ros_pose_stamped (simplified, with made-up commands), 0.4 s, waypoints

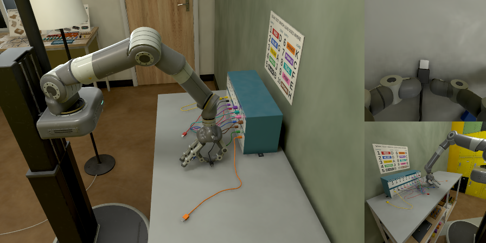R 627 -32 12, 0 -27 -96, -99 -11 3, 10, tips 0 -17 157, 30 125 157, 0 16 160, -30 124 157. Base. Camera 509 -1015 893, 0 83 -55, 100 -4 -5
pose: {position: {x: 0.6275, y: -0.0324, z: 0.0123}, orientation: {x: 0.741, y: -0.658, z: 0.092, w: 0.103}}
gripper: {position: 0.0100}
thumb: {thumb_x: 0.0000, thumb_y: -0.0173, thumb_z: 0.1571}
index: {index_x: 0.0303, index_y: 0.1251, index_z: 0.1565}
middle: {middle_x: 0.0000, middle_y: 0.0160, middle_z: 0.1602}
ring: {ring_x: -0.0303, ring_y: 0.1244, ring_z: 0.1572}
base: {forward: 0.0000, left: 0.0000, turn_left: 0.000}

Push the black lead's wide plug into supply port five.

pose: {position: {x: 0.6296, y: -0.0326, z: 0.0073}, orientation: {x: 0.727, y: -0.663, z: 0.112, w: 0.135}}
gripper: {position: 0.0122}
thumb: {thumb_x: 0.0000, thumb_y: -0.0189, thumb_z: 0.1586}
index: {index_x: 0.0303, index_y: 0.1257, index_z: 0.1566}
middle: {middle_x: 0.0000, middle_y: 0.0160, middle_z: 0.1607}
ring: {ring_x: -0.0303, ring_y: 0.1251, ring_z: 0.1563}
base: {forward: -0.0001, left: 0.0000, turn_left: 0.000}
